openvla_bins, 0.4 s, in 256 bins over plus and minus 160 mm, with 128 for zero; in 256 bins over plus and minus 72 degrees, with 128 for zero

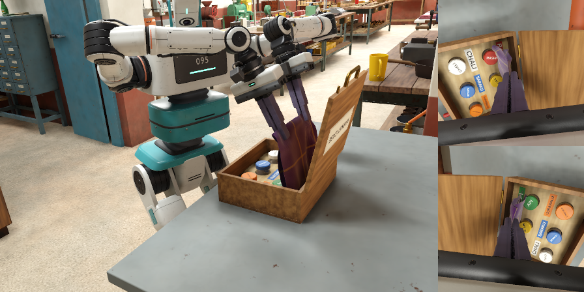R 160 -29 933, 47 85 25, -74 22 64, 3. L 242 -82 1045, 31 95 2, 74 -23 -63, 3. Base. Camera 538, -6 -92 -38

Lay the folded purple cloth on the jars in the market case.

97 158 165 124 130 123 0 96 159 166 125 130 123 0 128 128 128
